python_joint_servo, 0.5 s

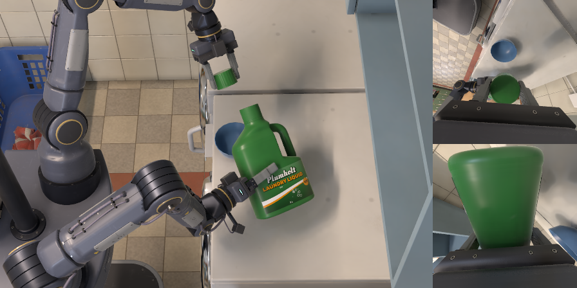R joints -31 74 -9 99 -12 -72 -59, 570 149 133, 77 64 0, -37 45 -81, 90. L joints 34 18 4 90 17 64 -100, 469 364 240, 27 -48 -83, 87 50 0, 57. Torso joints 583. Camera 519 -836 1719, -4 56 -83, 100 1 -4
right.servo_j([-0.541, 1.287, -0.165, 1.734, -0.208, -1.258, -1.038])
right.gripper.move(0.090)
left.servo_j([0.590, 0.310, 0.073, 1.573, 0.297, 1.116, -1.738])
left.gripper.move(0.057)
torso.move(0.583)

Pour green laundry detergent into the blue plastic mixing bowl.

right.servo_j([-0.597, 1.378, -0.260, 1.708, -0.174, -1.359, -1.243])
right.gripper.move(0.081)
left.servo_j([0.590, 0.310, 0.073, 1.575, 0.298, 1.114, -1.739])
left.gripper.move(0.047)
